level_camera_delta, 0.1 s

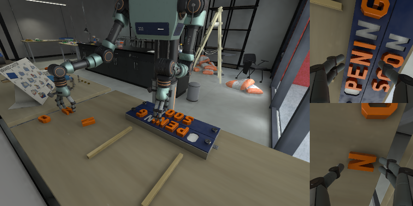R -536 448 762, -2 100 0, -93 -1 37, 82, tips 0 -50 145, 12 49 147, -12 49 147. L 47 373 602, 0 100 0, 44 0 90, 79, tips 0 49 145, 12 -48 147, -12 -47 146. Base. Camera 479, 1 46 89, 100 -3 0

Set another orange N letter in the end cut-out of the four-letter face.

R500505501500500500501t500500500i500500500m500501500 L500500500500500500501t500500500i500499500m500500500 B500500500
